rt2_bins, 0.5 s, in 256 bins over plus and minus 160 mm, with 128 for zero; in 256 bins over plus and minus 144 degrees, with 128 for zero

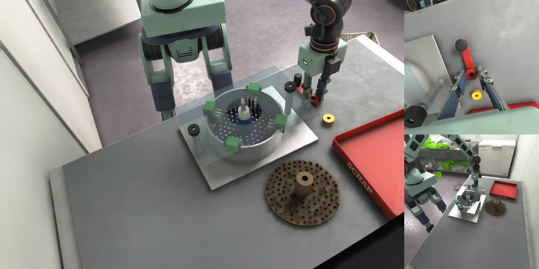R 433 353 886, 0 0 -100, -32 95 0, 31. Base. Camera 1020 76 1578, -60 -5 -80, 11 98 -14

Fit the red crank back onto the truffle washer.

0 128 126 142 128 128 128 216 128 128 128
